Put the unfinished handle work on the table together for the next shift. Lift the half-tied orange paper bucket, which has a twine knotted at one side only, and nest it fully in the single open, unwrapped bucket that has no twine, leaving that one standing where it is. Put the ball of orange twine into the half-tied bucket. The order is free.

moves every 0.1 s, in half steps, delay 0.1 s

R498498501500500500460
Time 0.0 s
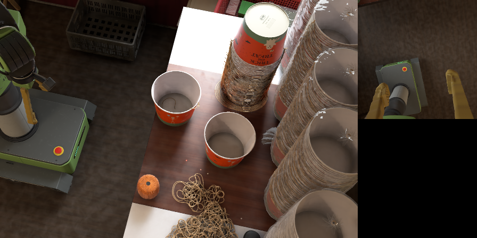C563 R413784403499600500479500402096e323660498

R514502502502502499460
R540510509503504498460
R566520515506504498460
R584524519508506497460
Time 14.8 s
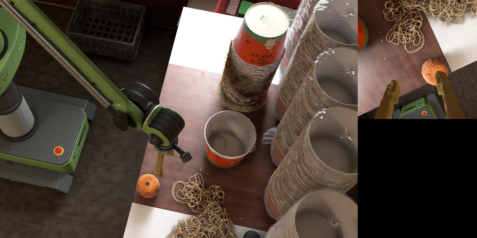C563 R505823375500600500455500411062e400688442

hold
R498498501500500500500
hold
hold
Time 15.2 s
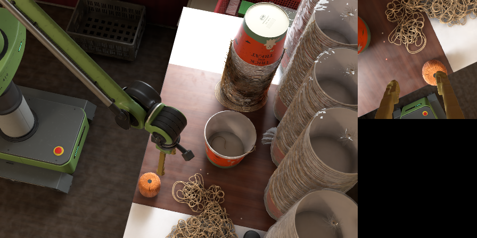C563 R506823375500600500454500411062e401688442

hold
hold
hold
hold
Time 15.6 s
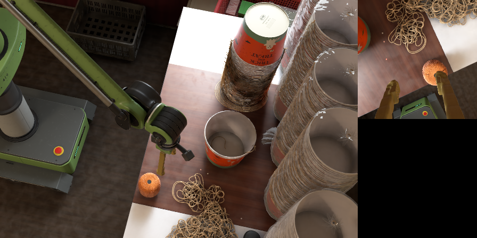C563 R506823375500600500454500411062e401688442

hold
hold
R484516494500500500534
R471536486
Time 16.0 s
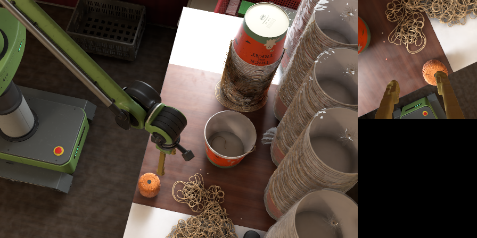C563 R505823375500600500455500411062e401688442

R462550480
R457556481
R457560481
R460562481
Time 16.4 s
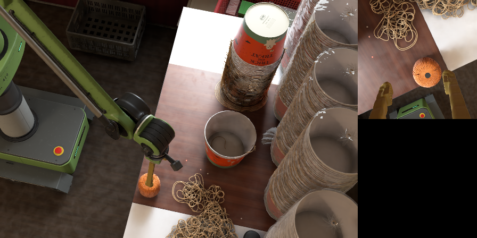C563 R497835371500600500454500411090e401690438

R471570486500500500500
R482578491
R492576496
R497566500
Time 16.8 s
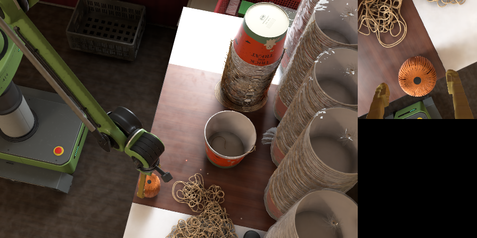C563 R492852368500600500454500411096e404696432

R497554500
R498546501
R498524501
R498506501
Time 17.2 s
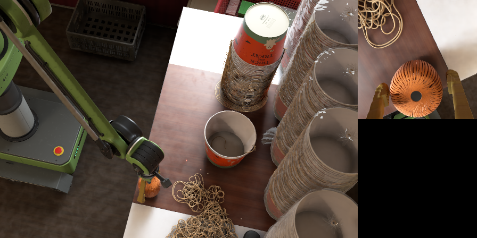C563 R492864368500600500454500411096e410704428

hold
R499498498500500500466
hold
R498496501
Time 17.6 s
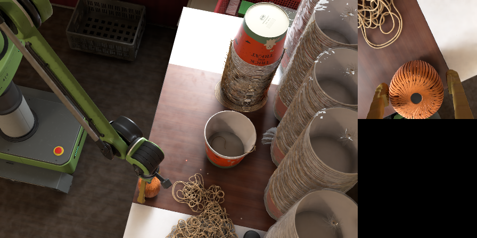C563 R492864368500600500454500411095e410704428

hold
hold
hold
hold
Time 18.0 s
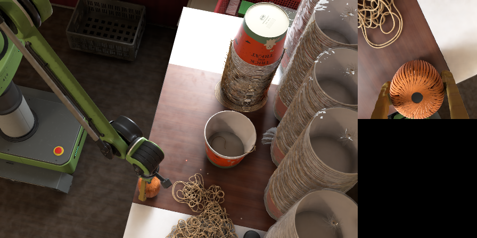C563 R492864368500600500454500411079e410704428

hold
hold
hold
R499468498
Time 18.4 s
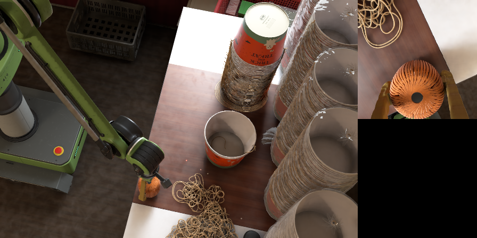C563 R492864368500600500454500411078e410704428

R499436498
R498410501
R502398503
R511394509
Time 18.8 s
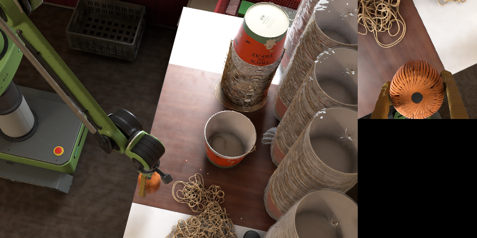C563 R492849368500600500454500411078e406698432

R525398514
R542408522
R556418532
R572438540
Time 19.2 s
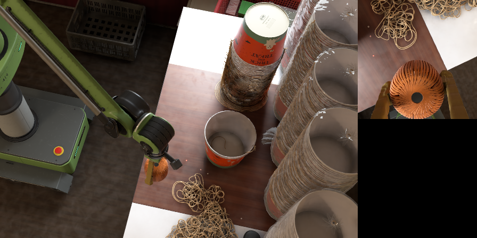C563 R499828372499600500454500411078e400689439

R581456546
R588474549
R591488551
R594496551
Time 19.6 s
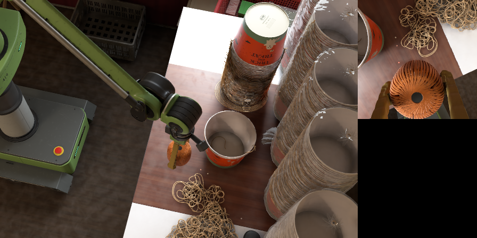C563 R518820382499600500454499411078e405690445

R591498551
R590498552
R593500552
R594500551
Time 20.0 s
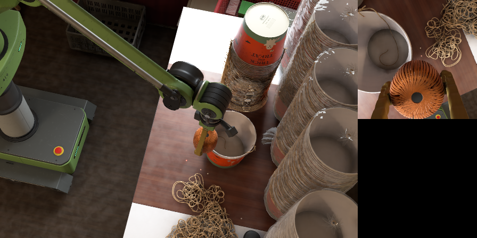C563 R539820394499600500454499411078e416698448

R588500549
R576500542
R559498532
R530498518
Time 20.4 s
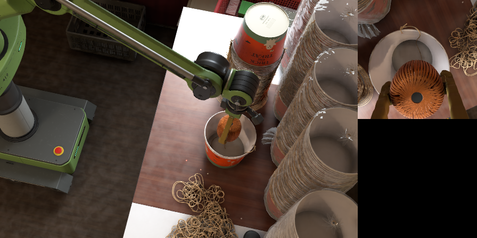C563 R557821404499600500455499411078e427709451

hold
hold
R499496498
hold
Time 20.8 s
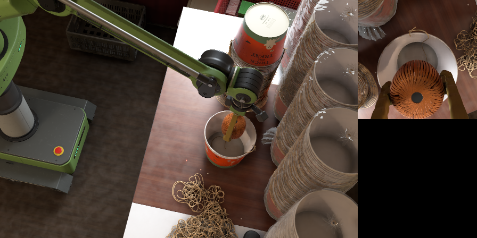C563 R559821405500600500454500411078e429711452

hold
R498524501
R498554501
R498578501
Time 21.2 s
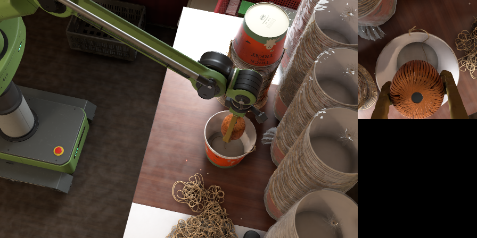C563 R559825405500600500454500411078e430712452

R498590501
R498596501
R500592500
R498574501
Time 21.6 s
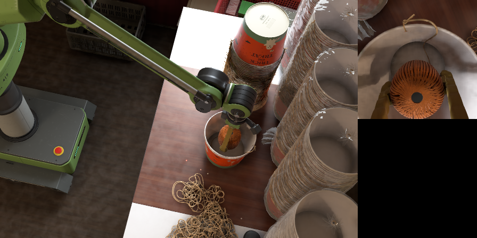C563 R559848406500600500454500411078e436723449

R498556501
R498540501
R500530500500500500514
R500516500500500500513
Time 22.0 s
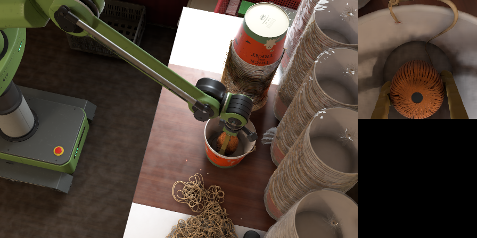C563 R559858406500600500454500411078e438727449

hold
hold
hold
hold
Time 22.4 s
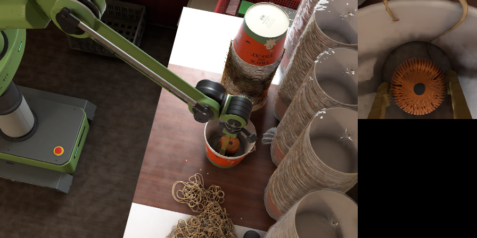C563 R560860406500600500454500411091e439729448

hold
hold
hold
R497470500
